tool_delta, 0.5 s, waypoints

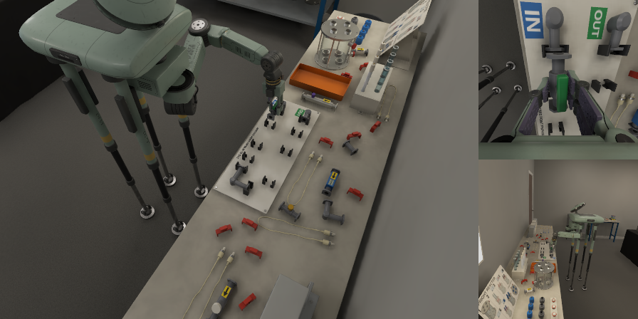R 159 995 1014, 14 99 -7, 87 -16 -47, 29. Base. Camera 1080, 0 81 59, 100 1 0

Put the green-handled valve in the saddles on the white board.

R499500504500500500471 B500500500
